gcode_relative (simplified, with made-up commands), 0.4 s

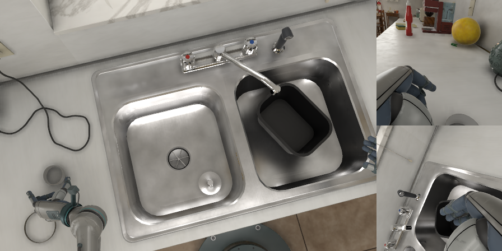R 411 -291 254, 66 73 -18, 48 -60 -64, 93, tips 15 -10 122, 21 103 119, 4 105 123, -13 105 119, -28 101 98. L 605 550 56, 70 9 -71, 4 -100 -8, 65, tips 15 10 122, 16 -103 119, 6 -36 87, -9 -31 78, -19 -33 71. Camera 432 169 1133, 20 -6 -98, -31 -95 0

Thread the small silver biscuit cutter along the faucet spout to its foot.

T2 G91 G1 X0.8 Y-5.3 Z-0.1 A0.0 B0.0 C0.0 S65.4
